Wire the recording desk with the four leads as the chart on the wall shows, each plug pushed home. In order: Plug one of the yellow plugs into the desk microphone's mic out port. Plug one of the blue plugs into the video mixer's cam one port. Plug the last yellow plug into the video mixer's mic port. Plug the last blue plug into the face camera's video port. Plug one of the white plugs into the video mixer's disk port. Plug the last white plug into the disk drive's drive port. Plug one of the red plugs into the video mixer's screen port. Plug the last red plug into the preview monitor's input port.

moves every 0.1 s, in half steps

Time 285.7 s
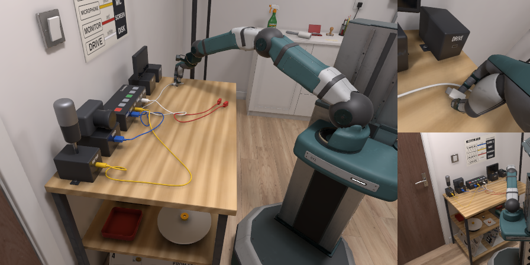C533 R478627555472595488466502594005t515533624i515561625m506544565e563552474

R519506489496524524500
R523506487496530531500t500505499i500495499m500501500
R519508489494532537500t499503499i500495499m500500501
R514508493495532540500m500500502
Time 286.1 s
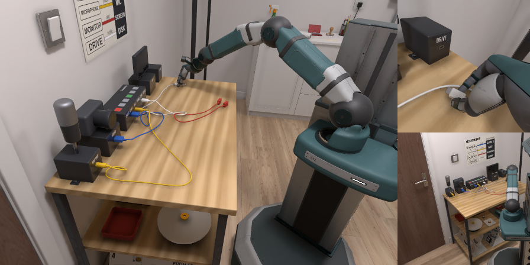C533 R481627554450587493485499599005t516534624i515563625m506545564e567543471

R511510495497530541500m500499502
R508510496497526544500t500502500i501495499m500500502
R506512494499524545500m500500502
R505512496501520546500
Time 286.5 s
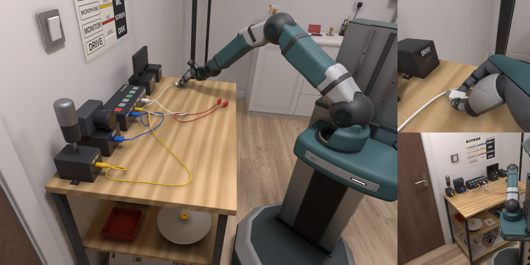C533 R482628553425567504505499600005t516534624i516563626m506544566e568541470

R505512496503516545500
R504512498504514544500m500500501
R502510497504510537500t498503499i500496499
R501508498502506526500
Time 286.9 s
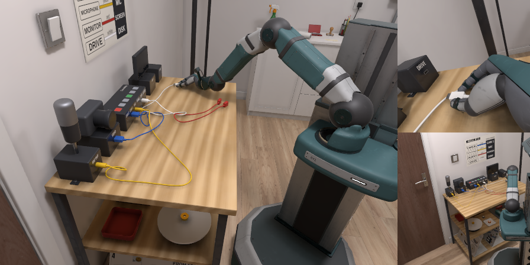C533 R482628553410541514515500599005t516533625i516562626m506544567e566545472

R501504498501502513500t499504499
hold
hold
hold
hold
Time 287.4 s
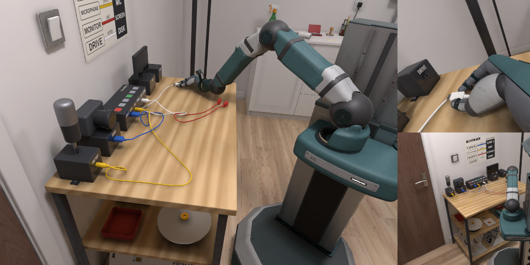C533 R482628553408536516516499599005t515533624i515562625m506544567e566547473

R500488500t501506498i501494498m500500501
R499472502500500500500t501510497i502490497m500500499
R494458513501500496500t501511497i502489497m500500498
R488456526499498490500t501507498i501493498m500500497
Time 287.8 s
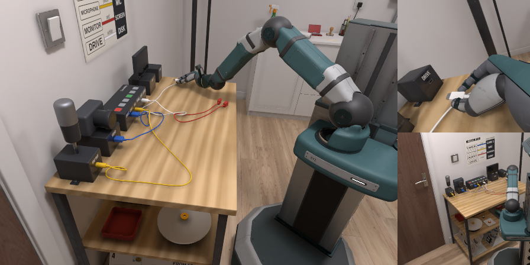C533 R481622555409538515516499599004t515534624i516561625m506544566e567544471

R484466530499498487500t500506499i500494499m500501498
R487476527498498489500
R493486517
R500494507499500497500
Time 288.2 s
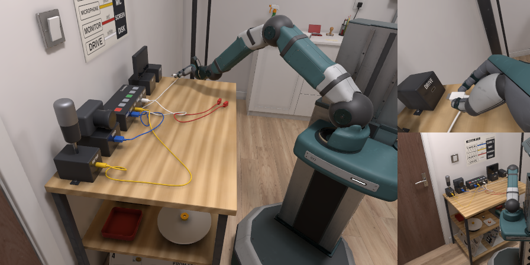C533 R479618559411544514515499599005t515534625i515562626m506545565e567543471

R502500501
hold
R499500502
R492498512497500498500
R482496524493500496500
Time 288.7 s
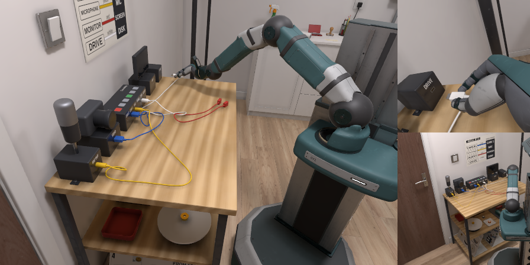C533 R479618560412545514515500599005t515534625i515562626m506545565e567544472

R471496536491500492500
R463498540491500492500i501493498
R462500532493500496500
R463506519497498498500t501508497i502491497
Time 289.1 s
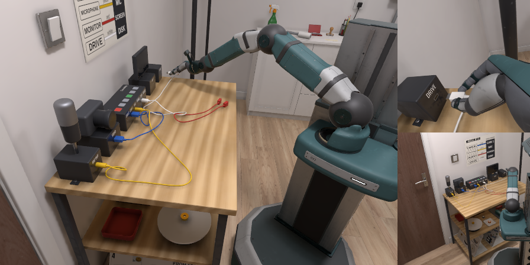C533 R471618568414550511515505599005t515534625i515562626m506545565e565551475

R467508509t501509497i502490497m500500499
R475506505500498500500t500506498i501494498
R487502501
R497500501m500500501
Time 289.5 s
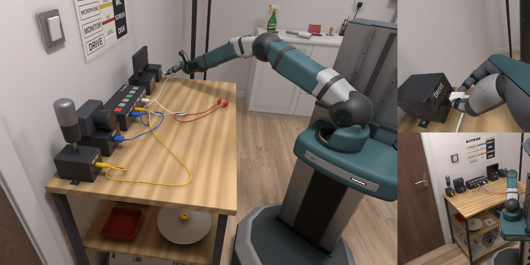C533 R466620569414551509514506599005t515534624i516561626m506545564e562557475

hold
hold
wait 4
R496500502
R492502502
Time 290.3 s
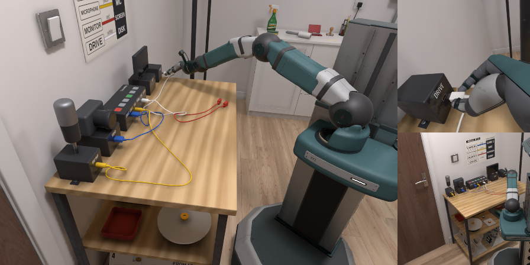C533 R466619569414551509514506599005t515534624i516562625m507545565e562558476

R490502501
hold
R497500501500500500500
hold
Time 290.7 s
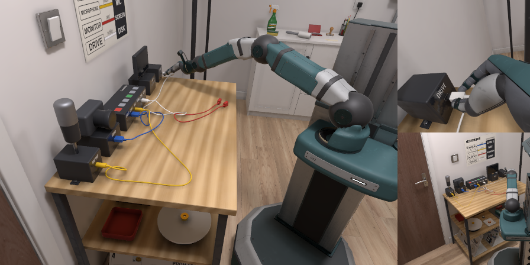C533 R464620569414551509514506599005t515534624i516562625m507545565e561559476

R497500501
R496498499
R494500498
R494500498501498498500
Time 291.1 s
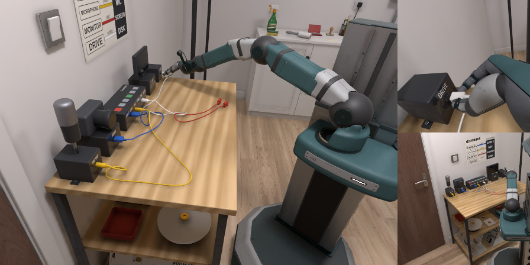C533 R463620569414550508513506599004t514534624i516562625m507545565e561560476

hold
R497498501500500500500t502507498i501492498
Rt502508498i501491498m500500499
R497500498t502510497i501490497
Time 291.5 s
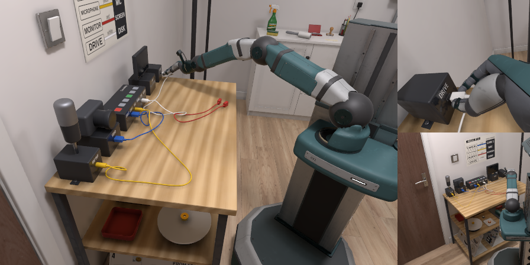C533 R463620569414551508513506599004t514534624i515562626m507545565e561561476

Rt502513496i502487496
R493500496t502517494i503482493m500500499
R489500495500498500500t502518494
R486500493i503482493
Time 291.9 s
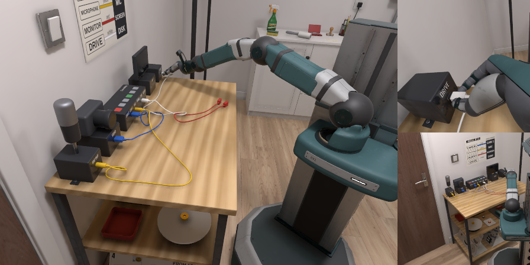C533 R463620569414551508513506599003t514535624i515561625m507545564e561561476

R484500492m500500499
R487502491500498500500
R488502492
hold
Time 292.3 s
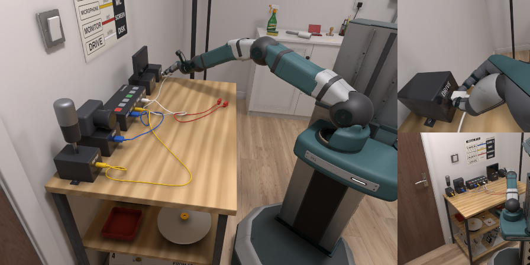C533 R462620569414551508512506599002t514536624i515562625m507545563e560561476

hold
R484502494
R478502493
R476504493500498500500
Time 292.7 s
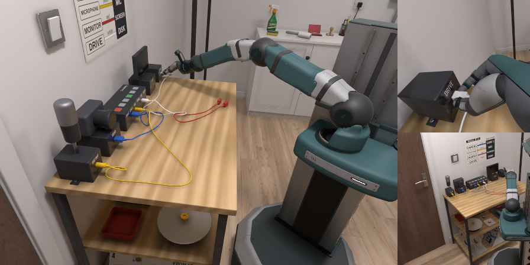C533 R460620568414551507512506599002t514537624i515563625m507545563e560562475

R479504496
Rt504514495
R483504493
hold
hold
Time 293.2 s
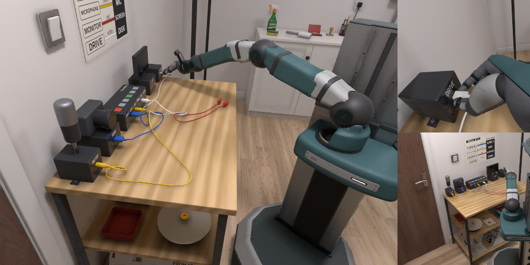C533 R460620569414551507512506599002t513537623i515563625m507545563e560563476

R493502496
R499502497
R492502494
R483502493
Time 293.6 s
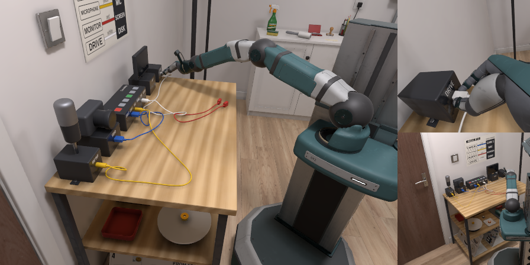C533 R460620569414551507512506599002t514537623i515563625m507545563e560563476

R483502493500498500500
hold
hold
R491502499t505513496i503482494
R494504501500500500500t504509497i502487496
